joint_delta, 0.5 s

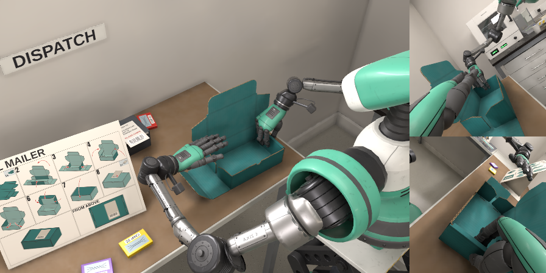R joints 49 46 -59 95 90 -64 -52, 447 -111 42, 0 0 -100, 6 100 0, 3, tips 15 35 123, 23 54 125, 6 53 125, -9 40 60, -21 39 55. L joints 33 44 -30 79 121 -82 -82, 452 172 103, -8 -55 -83, 0 83 -55, 30, tips 56 -104 75, 27 -144 97, 4 -154 102, -18 -145 97, -39 -120 88. Torso joints 327. Base. Camera -246 799 1137, 54 -48 -69, -65 -76 1

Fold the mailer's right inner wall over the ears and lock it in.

R507491501478524465433497t505539478i496479490m499481488r499501496l500501497 L437532575439557457392501t499500500i500500500m500500500r500500500l499497496 B500500500
